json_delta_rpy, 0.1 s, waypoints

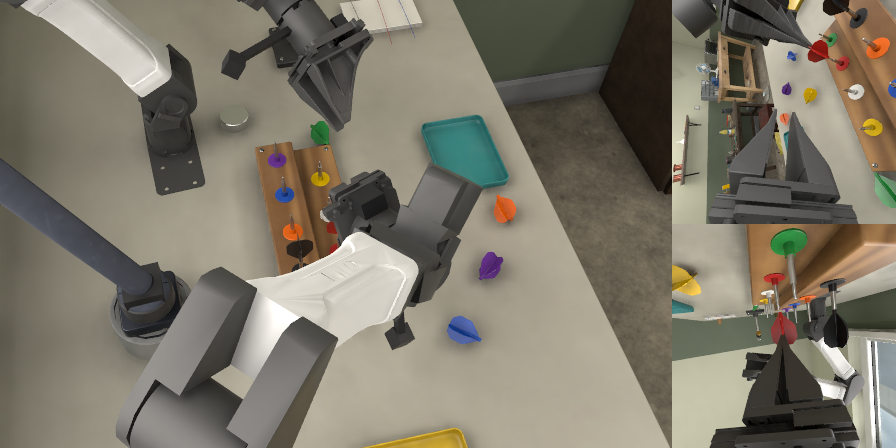R 246 11 93, -22 87 -44, -96 -27 -5, 0. L 270 132 155, 38 -81 -44, -30 33 -89, 18. Camera 100 -466 810, 15 56 -82, 96 -27 0

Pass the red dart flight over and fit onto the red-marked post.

{"right": {"position": {"x": 0.6, "y": 0.6, "z": -5.6}, "rotation": {"roll": -0.5, "pitch": 0.6, "yaw": 0.0}}, "left": {"position": {"x": 0.0, "y": -0.1, "z": 0.2}, "rotation": {"roll": 0.0, "pitch": 0.6, "yaw": -0.2}}}
